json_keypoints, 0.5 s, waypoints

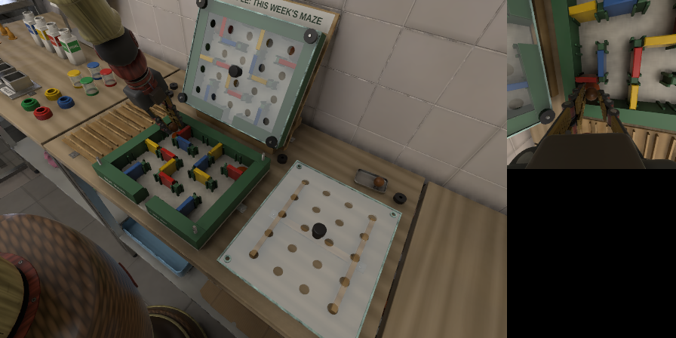R 527 290 931, 30 3 -95, -95 -13 -30, 27. Base. Camera 220 -294 1453, 51 41 -76, 67 -74 5
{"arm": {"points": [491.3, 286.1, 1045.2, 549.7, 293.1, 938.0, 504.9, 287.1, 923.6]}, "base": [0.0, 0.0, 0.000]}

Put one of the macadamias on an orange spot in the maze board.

{"arm": {"points": [492.4, 284.6, 1037.8, 549.2, 293.5, 930.3, 508.2, 287.4, 916.9]}}
